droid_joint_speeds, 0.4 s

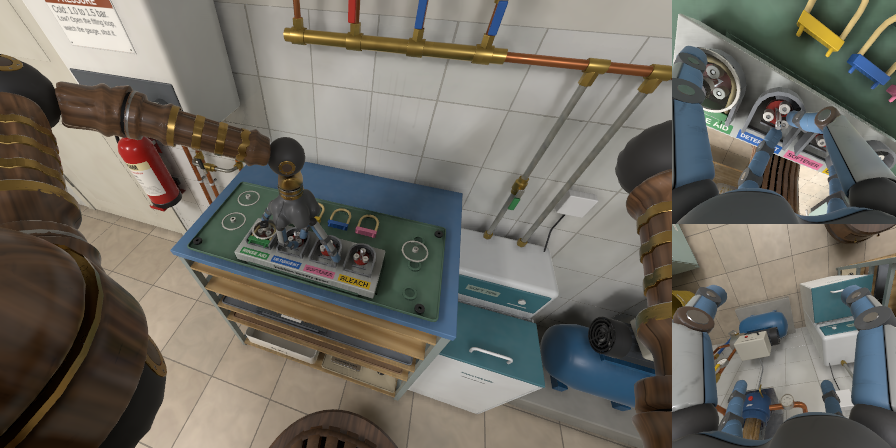R joints 1 96 83 95 -96 -96 -130, 516 -705 259, 0 0 -100, 84 54 0, 195, tips 0 -110 179, 109 0 179, 0 109 179, -109 0 179. L joints 59 103 -111 123 -91 65 47, 558 288 71, 0 1 -100, 97 -26 0, 18, tips 0 18 179, 129 0 170, -1 -19 178, -129 0 170. Torso joints 347. Base. Camera 112 25 709, 63 21 -75, 32 -95 0

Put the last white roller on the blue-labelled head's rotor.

[0.00, 0.00, 0.00, 0.00, 0.00, 0.00, 0.00, 0.00, 0.000, 0.000, 0.000, 0.000, 0.000, 0.000, 0.000, 0.000, 0.000, 0.000, 0.000, 0.000, -0.01, 0.04, 0.06, -0.01, 0.07, 0.03, 0.00, 0.89, 0.000, 0.000, 0.000, 0.004, 0.000, -0.002, 0.000, 0.000, 0.000, -0.005, 0.001, -0.003, 0.000, 0.000, 0.000, 0.000]
